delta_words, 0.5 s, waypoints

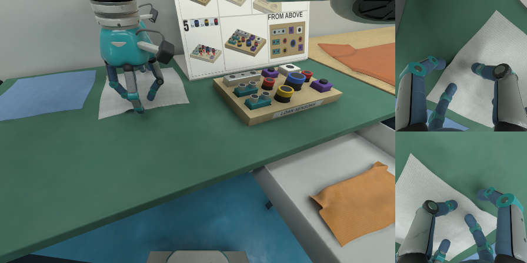R -119 178 276, -3 100 2, -98 -3 -18, 20, tips 0 -17 123, 40 0 123, 0 17 123, -97 0 108. L -165 178 422, 0 100 -2, 99 1 17, 35, tips 0 30 123, 39 0 123, 0 -19 123, -94 0 110. Base. Head 0 46. Camera 982, 0 72 69, 100 0 0

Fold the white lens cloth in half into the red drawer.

R right 1 up 1 tipaway 0 open 1t500499500i500500500m500500500r498500498 L right 1 up 1 near 2 tipnear 1 tipright 1 close 1t500500500i500500500m500500500r500500500 B500500500 E500500
